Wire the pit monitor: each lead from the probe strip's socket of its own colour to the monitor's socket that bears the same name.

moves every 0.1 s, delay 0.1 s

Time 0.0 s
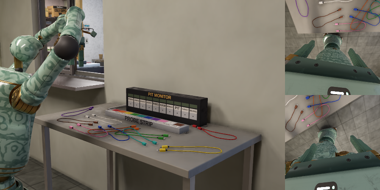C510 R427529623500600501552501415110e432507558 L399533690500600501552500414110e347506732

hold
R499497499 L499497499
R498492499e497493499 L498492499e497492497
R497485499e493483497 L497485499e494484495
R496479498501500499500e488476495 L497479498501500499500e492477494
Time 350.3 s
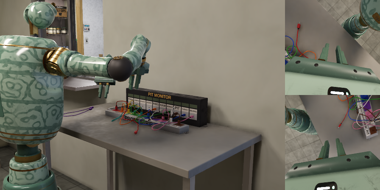C510 R493558631484595525583499556023e482526551 L449579687489587452403501523023e386547731

R499500499500500500500
R499500500
hold
hold
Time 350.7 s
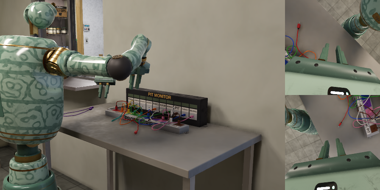C510 R494557630484595525583499556023e482526550 L449579687489587452403501523023e386547731

B501494500
B503484500
L501500498 B505473500
B507464500
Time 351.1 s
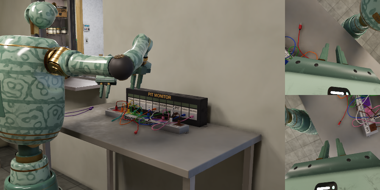C510 R498557627484596525583499556023e487526547 L454579684490587452403501522023e391547728

B509456499
B510450499
B510446500
B510446500
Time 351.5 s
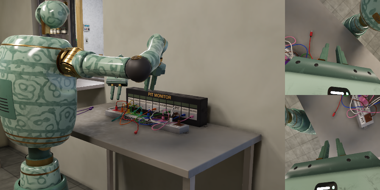C510 R514557617484595525583499556023e500526538 L469579674489587452403501523023e404547719

B510447499
B510451499
B509458500
B507466500
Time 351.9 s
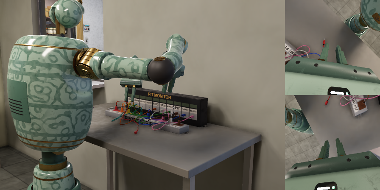C510 R533558604484595525583499555023e519526526 L488579661489587452403500523023e423547707

B504476500
B502487500
hold
hold
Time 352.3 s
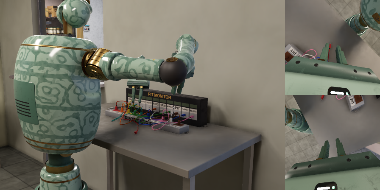C510 R541558599484595525583499555023e529526519 L496579656489587452403500523023e433547701

hold
hold
hold
L499505500
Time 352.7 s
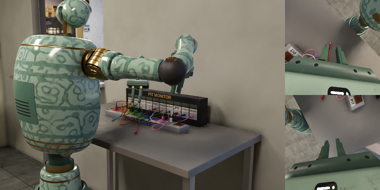C510 R540558600484595525583499555023e528526520 L495579656489587452403501523023e432547701

L499512500
L500521499
L500529499
L499537498
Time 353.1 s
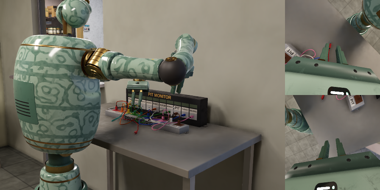C510 R540558600484595525583499555023e528526520 L496588656489587452403501523023e431552699

L499541499
L500539499
L500534499
L500524499
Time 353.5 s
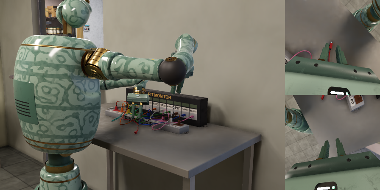C510 R540558600484595525583499555023e528526520 L496602656489587452403501523023e430560695

L499515499
L499507499
hold
L500500500
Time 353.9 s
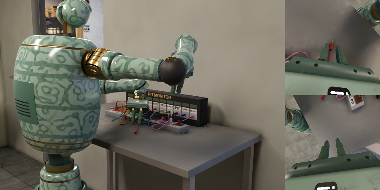C510 R540557600484595525583499555023e528526520 L496608656489587452403501523023e429564693

hold
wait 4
L499506499
L499513497
L499518496
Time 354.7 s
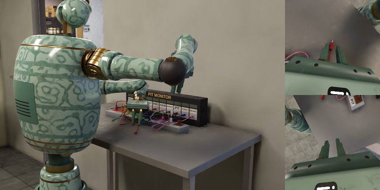C510 R540558600484595525583499555023e528526520 L495610655489587452403501523023e429564693

L499518497
L499516499
L499513500
L500509500
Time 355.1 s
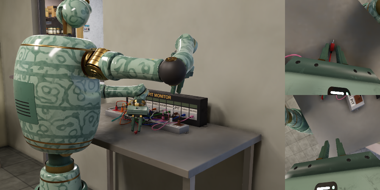C510 R540558600484595525583499555023e528526520 L495618654489587452403501523023e429567690

L500504499
L500503499500500500476
hold
hold
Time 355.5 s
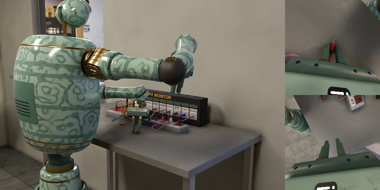C510 R540557600484595525583499555023e528526520 L495619655489587452403501523011e429568689

hold
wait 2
L499495499
L499487500501499500500
L495474505502495501500
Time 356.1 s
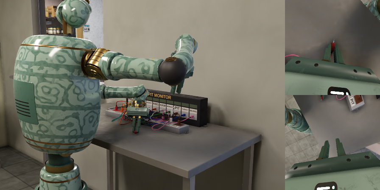C510 R540558600484595525583499555023e528526520 L495617654490587452403501523011e429568689

L489465510504491503500
L484466514505488504500
L482471518507485505500
L480475519507483505500
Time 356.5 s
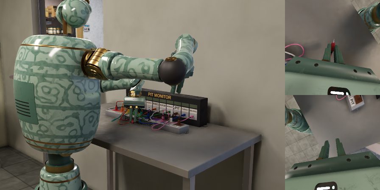C510 R540557600484595525583499555023e528526519 L490605659493590457400496508011e425563698

L479476519507482505500
L479477519507482505500
L480478520507482504500
L480478521506482504500e480482520
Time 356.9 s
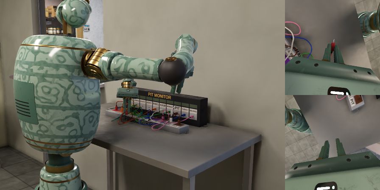C510 R540558600484595525583499555023e528526519 L481594668499594467403491477011e414553712

L480479521506482503500
L482482523506482503500
L484485527506482502500
L487488530505481502500
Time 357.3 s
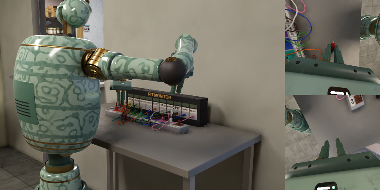C510 R540557600484595525583499555023e528526520 L474587677503597474411490455011e408548718

L488491532505481501500
L489493534506482501500
L489494534506482500500
L490494534505481500500
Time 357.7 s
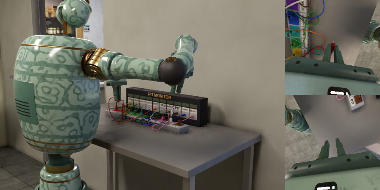C510 R540558600484595525583499555023e528526520 L469583693508598485430495429011e396540724

L490494534504481499500
L490493535504481498500
L490493535505482498500
L493494534504481498500
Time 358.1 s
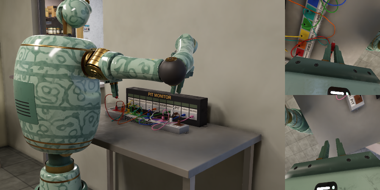C510 R540557600484595525583499555023e528526520 L465580708514599494453501412011e387536726

L497496532504481498500
L505497530504481497500e497501500
L512498528504482496500
L519500526503482496500
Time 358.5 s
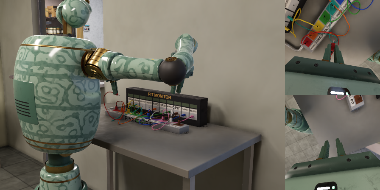C510 R540557600484595525583499555023e528526519 L467579721518598503479507402011e385536726

L524501525503481496500
L526501524503481495500
L527501524503482494500
L528501524503482493500
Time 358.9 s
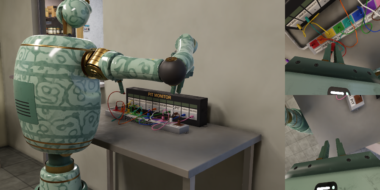C510 R540558600484595525583499555023e528526520 L477579732523597512508511401011e393537725

L528501524503482493500
L527502523502482493500
L525505522502482492500
L521511519502482492500
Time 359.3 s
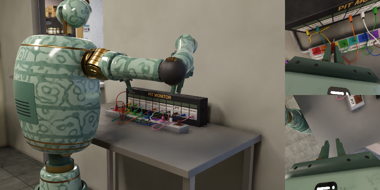C510 R540558600484595525583499555023e528526520 L488580741527594520532511406011e400537723

L517516516502483492500
L514523512501483491500
L511528509501483490500
L508529507501485491500
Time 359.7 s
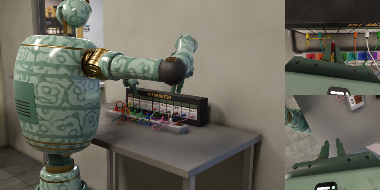C510 R540558600484595525583499555023e528526520 L495588748532590529556507418011e405542721

L506528506501488493500
L506526505500492495500
L505524505500494496500
L505521504
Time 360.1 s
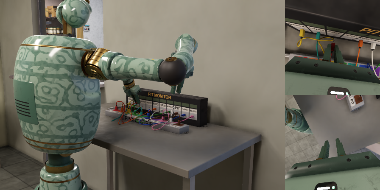C510 R540558600484595525583499555023e528526520 L498601751535587535570501429011e407550717

L503516503501499499500
L502509501
L500503500500500499500
hold
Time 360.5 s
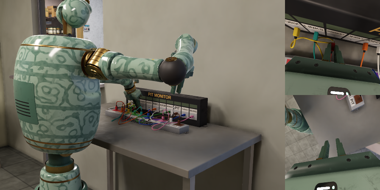C510 R540558600484595525583499555023e528526520 L499606752535586536571500430011e409552716

hold
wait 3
L502499502500499500500
L504499504
L505499504
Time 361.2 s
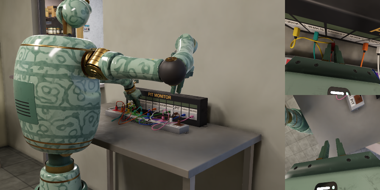C510 R540557600484595525583499555023e528526520 L500606752536586536571500430011e410551715

L504499504
L503499504
L503500505
L505499505
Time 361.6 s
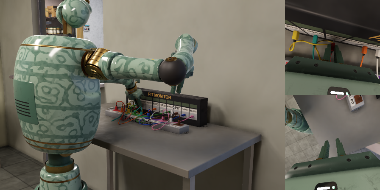C510 R540557600484595525583499555023e528526520 L501606754535586536572500430011e412551714

L506499505
L505499504
hold
hold
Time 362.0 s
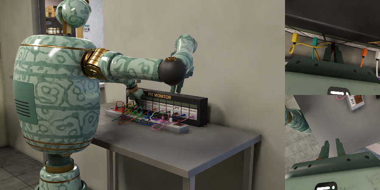C510 R540557600484595525583499556023e528526520 L502606755535587536572500430011e415550713

L501499502500500500510
L499499500500500500507
L496500496
L493501492
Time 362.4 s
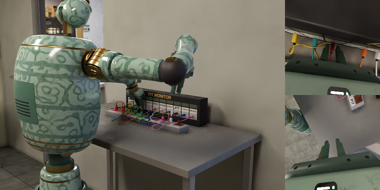C510 R540558600484595525583499555023e528526519 L502606755534587535572500430018e415550713

L490500490501500499500
L490501489
L493501493
hold
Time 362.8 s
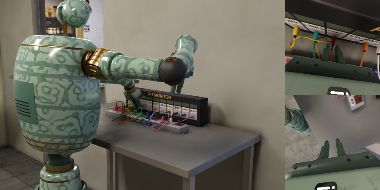C510 R540558600484595525583499555023e528526520 L498606751535586536572500430018e409552716

hold
L500499499500500500491
hold
hold
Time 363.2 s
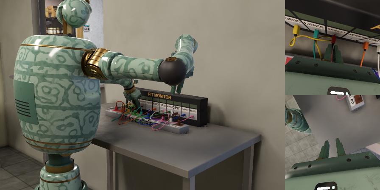C510 R540558600484595525583499555023e528526520 L498606751535586536572500430008e408552716

hold
L500500500
L502500503
L505500505501500499500
L506499507
L507499509
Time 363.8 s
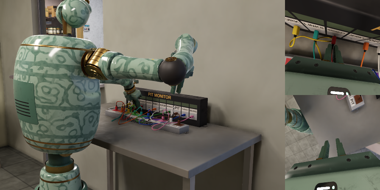C510 R540557600484595525583499555023e528526520 L499606751535586536572500430008e409552715

L508499510501500499500
L508499509
L507498509502500498500
hold
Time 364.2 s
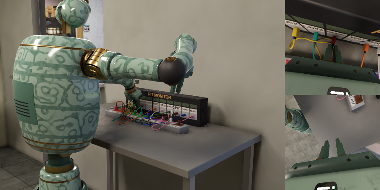C510 R539557599484595525583499556023e528526520 L499606752534587536572500430008e411552714

hold
hold
L505499506502500497492
L503499504
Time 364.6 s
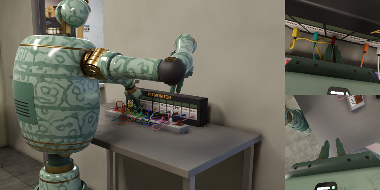C510 R540557599484595525583499555023e528526520 L499606752535587536571500430007e410552715

L502502502
L501502500501500499520
hold
hold
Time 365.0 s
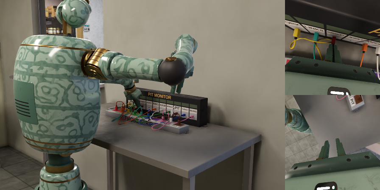C510 R540557600484595525583499555023e528526520 L499605752536586537571500430005e409552716

hold
L499498499
L498493499e498494503
L498485499e496491505
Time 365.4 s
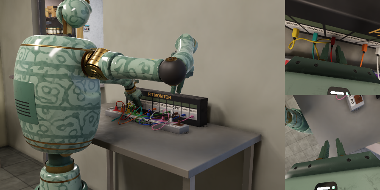C510 R540557600484595525583499555023e528526520 L500606752536585537571500430023e409552715

L497472497500499500500e494488507
L494462495500498500500e492485509
L489454494500496500500
L482454494499495501500
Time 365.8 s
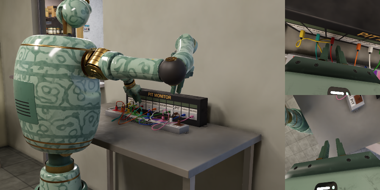C510 R540558600484595525583499555023e528526519 L498595751536585538572500431023e406547718

L469466504499494501500
L457481515499494501500
L451495523499494500500
L451503526499494500500
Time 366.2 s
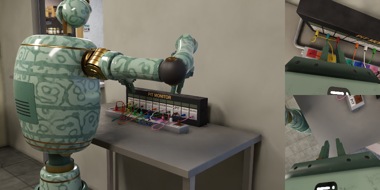C510 R540558600484595525583499555023e528526519 L486581753532586540578500437023e396542723

L451507527499494501500
L452507527500495501500
L452507527500495501500
L452507527500495500500
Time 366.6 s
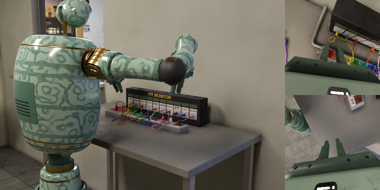C510 R540558600484595525583499555023e528526519 L463584766528586542583500444023e375542725

L452506527500494500500e465494498
L451507527500494501500
L452507527500495501500
L452508526500495500500
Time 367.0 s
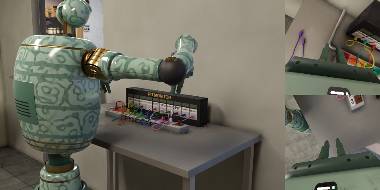C510 R540558600484595525583499555023e528526520 L445586776525586544587500451023e364540725

L453511526500494500500
L455516525500494500500
L461522521500495500500
L468524517500496500500
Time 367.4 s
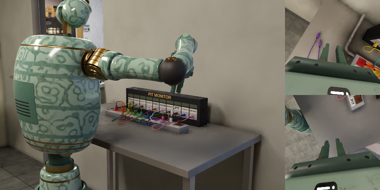C510 R540557600484595525583499555023e528526519 L425592788522587545591499458023e353539722

L478520512501496500500
L487514507
L494507503
hold
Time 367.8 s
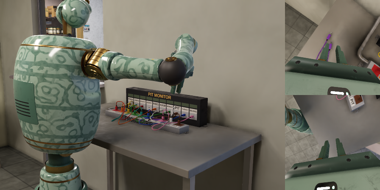C510 R540557600484595525583499555023e528526520 L415601793519586547593499462023e350541721

hold
hold
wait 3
L500507499
L501515500
